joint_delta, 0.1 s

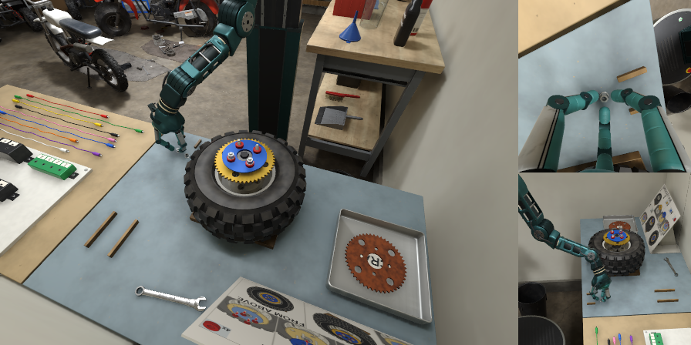R joints 26 20 54 -31 -44 -129, 466 -234 24, -1 0 -100, -50 87 0, 23, tips 0 -19 152, 17 10 153, -17 10 152. Torso joints 835. Base. Camera 998 177 615, -62 -13 -77, -22 98 1

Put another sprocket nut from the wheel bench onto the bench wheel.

R500507471487521517499t500500500i500500500m501499499 B500500500
